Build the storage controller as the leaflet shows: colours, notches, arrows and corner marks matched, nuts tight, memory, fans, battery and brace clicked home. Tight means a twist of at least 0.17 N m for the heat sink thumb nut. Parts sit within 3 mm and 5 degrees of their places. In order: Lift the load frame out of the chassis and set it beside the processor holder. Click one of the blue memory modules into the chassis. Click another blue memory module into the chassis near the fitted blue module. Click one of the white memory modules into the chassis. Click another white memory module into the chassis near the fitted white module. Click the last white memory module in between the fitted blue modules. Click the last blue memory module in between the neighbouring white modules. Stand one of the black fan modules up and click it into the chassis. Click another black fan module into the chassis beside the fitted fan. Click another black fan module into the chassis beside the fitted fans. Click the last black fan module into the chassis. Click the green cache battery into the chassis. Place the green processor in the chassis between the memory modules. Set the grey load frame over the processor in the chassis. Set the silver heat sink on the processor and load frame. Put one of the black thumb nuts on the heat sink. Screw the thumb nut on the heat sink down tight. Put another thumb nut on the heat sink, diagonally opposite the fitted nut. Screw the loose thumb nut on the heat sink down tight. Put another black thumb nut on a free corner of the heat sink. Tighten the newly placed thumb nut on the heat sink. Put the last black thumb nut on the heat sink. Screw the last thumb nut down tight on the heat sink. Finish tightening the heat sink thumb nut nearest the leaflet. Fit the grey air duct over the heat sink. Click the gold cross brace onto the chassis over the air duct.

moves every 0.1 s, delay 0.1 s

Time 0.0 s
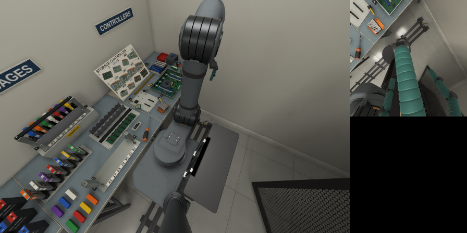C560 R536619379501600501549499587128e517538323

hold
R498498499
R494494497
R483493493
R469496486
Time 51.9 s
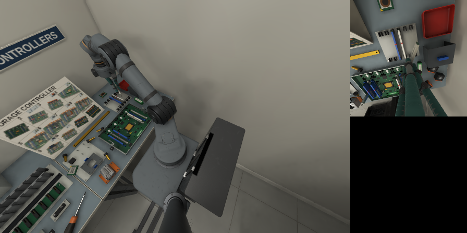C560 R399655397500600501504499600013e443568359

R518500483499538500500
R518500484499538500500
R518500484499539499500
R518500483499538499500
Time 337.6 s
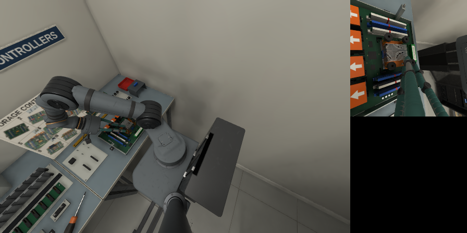C560 R419670325566573517570432522024e411574313

R499501498501500500500
R498503498
R499504499
R501504501
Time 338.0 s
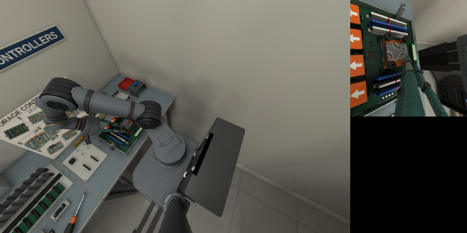C560 R418671324566573518570432521024e410575312

R502503501
R501504501
R501505501
R500506501
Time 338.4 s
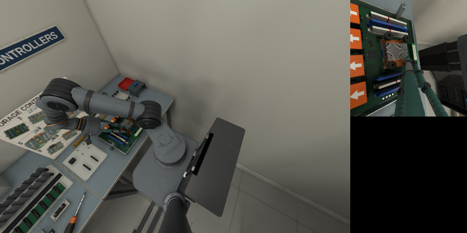C560 R418671325566573518570431521024e410575313

hold
hold
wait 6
R500503501
R500500501
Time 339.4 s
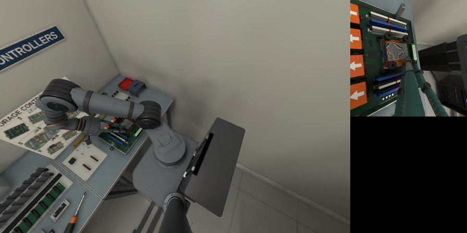C560 R418671325567572518569431521024e409576312

hold
hold
hold
R500500500
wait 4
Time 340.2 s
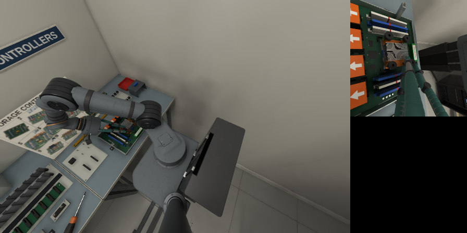C560 R418671325566573518570432521024e410575312

hold
R501499500
hold
R501501500
R500503500
R500503500
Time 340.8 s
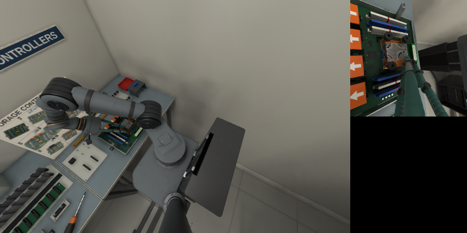C560 R419671325566573518570432521024e411575313

R499503500
R500503500
R500502500
R500501500
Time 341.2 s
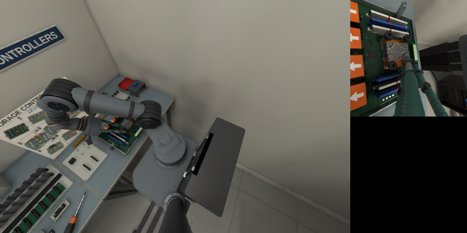C560 R419672325566573518570432521024e410576313

hold
hold
hold
R500500500500500500515
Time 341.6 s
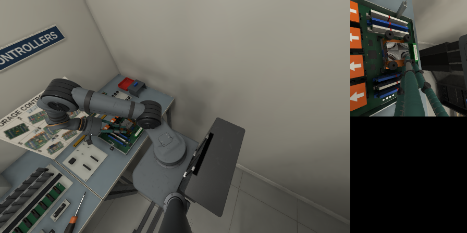C560 R419673325566573518570432521024e410576313

hold
hold
hold
R500500500500500501500
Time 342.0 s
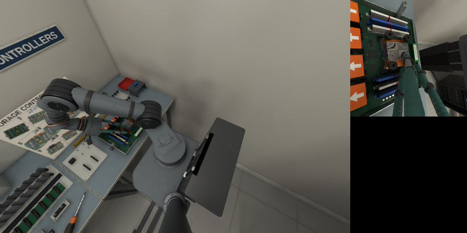C560 R419673325566573518570432521039e410576313

R501500500499500505500
R502500501497500510500
R504499502495500517500
R504499502494501523500
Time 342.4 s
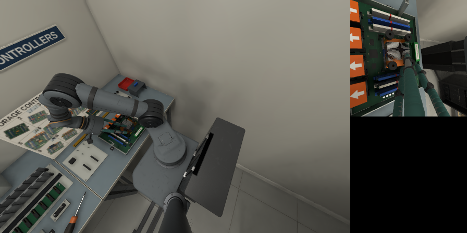C560 R419673325554583515579444524039e420568315

R504499501494501525500
R504499501493500525500
R503499501493500525500
R503499502493501523500
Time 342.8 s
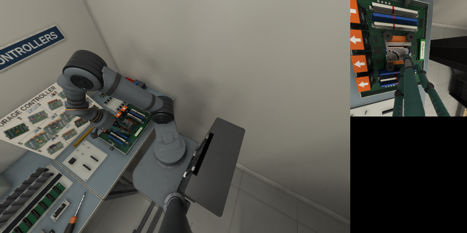C560 R421672325523597507593475527039e438557320

R502499501495501518500
R501500501497500512500
R499500500498500506500
hold
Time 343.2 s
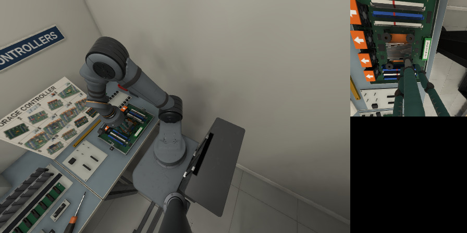C560 R422672325499600501596501527039e457550323

hold
hold
hold
R500500500499500499490
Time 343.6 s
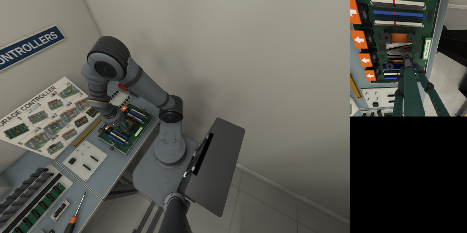C560 R422672325499600501596501527039e457550324

R499500499499503499473
R499500499500520500500
R500500500500539500500
R501500500500547500500
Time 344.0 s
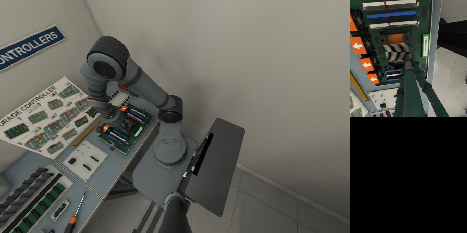C560 R422672325500600500600500506024e457551324

R500500500500548500500
R500500500500548500500
R500500500501549499492
R500500500501548499500
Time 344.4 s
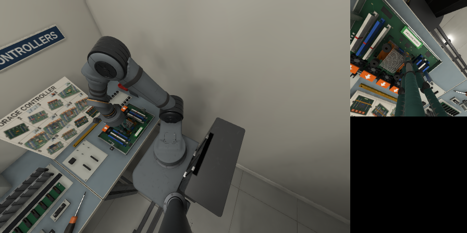C560 R422672325499600500578500437020e457551324

R500500500500545500500e505503499
R500500500500528500500
hold
R500500500500501500500
